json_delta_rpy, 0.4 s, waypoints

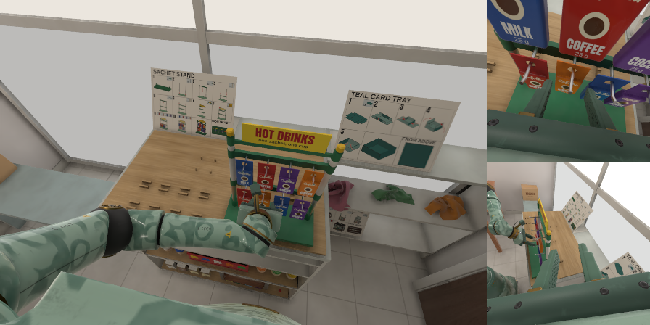R 460 -383 585, 38 84 -40, 90 -22 39, 31. L 432 31 169, 75 1 -66, 0 -100 -1, 51. Base. Head 12 50. Camera 90 16 774, 63 13 -77, 21 -98 0

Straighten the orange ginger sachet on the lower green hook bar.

{"right": {"position": {"x": -0.3, "y": -0.4, "z": 0.0}}, "left": {"position": {"x": 26.1, "y": 1.6, "z": -27.3}, "rotation": {"roll": -0.3, "pitch": -1.2, "yaw": 0.1}}, "base": {"forward": -0.1, "left": 0.0, "turn_left": 0.0}}
